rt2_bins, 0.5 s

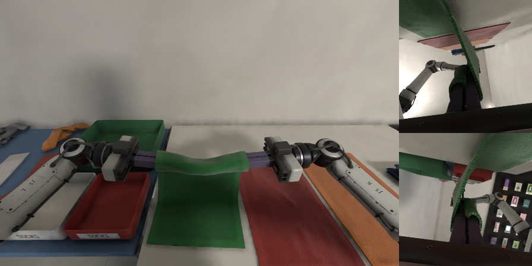R 479 -79 982, -1 99 -13, -100 -1 -4, 3. L 479 67 984, 0 -99 -15, 100 -1 3, 3. Base. Head 0 34. Camera 159 0 1302, 82 0 -57, 0 -100 0

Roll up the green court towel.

0 109 128 128 128 128 128 255 109 128 128 128 128 128 255 148 128 128 128 128
